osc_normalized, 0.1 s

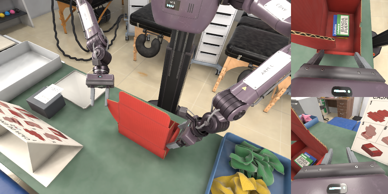R 537 -171 942, 78 38 -50, 46 -89 2, 44. L 497 158 867, -7 -50 -86, -99 14 0, 100. Base. Camera 927 169 1508, -65 -24 -72, -40 91 6

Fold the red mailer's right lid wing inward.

[-0.055, 0.035, -0.002, -0.016, -0.037, 0.053, 0.19, -0.006, -0.006, -0.014, 0.000, 0.000, 0.000, -0.83, 0.000, 0.000, 0.000]
